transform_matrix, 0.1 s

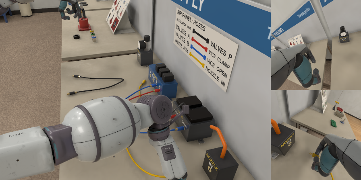R 794 -641 38, 18 14 -97, -18 -97 -17, 0, tips 25 42 133, 27 70 135, 8 56 78. L 677 377 282, 0 0 -100, -90 -44 0, 13, tips 24 -35 133, 26 -82 135, 8 -54 93. Base. Camera 515 -1001 678, 31 77 -56, 92 -38 -1
right matrix: 0.967 -0.177 0.182 0.794 -0.204 -0.969 0.142 -0.641 0.152 -0.174 -0.973 0.038; gripper: 0.000; thumb: 0.025 0.042 0.133; index: 0.027 0.070 0.135; middle: 0.008 0.056 0.078
left matrix: 0.441 -0.897 0.004 0.677 -0.897 -0.441 -0.003 0.377 0.004 -0.003 -1.000 0.282; gripper: 0.013; thumb: 0.024 -0.035 0.133; index: 0.026 -0.082 0.135; middle: 0.008 -0.054 0.093
base: 0.000 0.000 0.000

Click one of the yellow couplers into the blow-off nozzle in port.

right matrix: 0.971 -0.160 0.180 0.814 -0.187 -0.972 0.145 -0.646 0.152 -0.174 -0.973 0.036; thumb: 0.027 0.057 0.125; index: 0.030 0.056 0.127
left matrix: 0.441 -0.897 0.004 0.677 -0.897 -0.441 -0.002 0.377 0.004 -0.003 -1.000 0.282; thumb: 0.024 -0.034 0.134; index: 0.026 -0.082 0.136
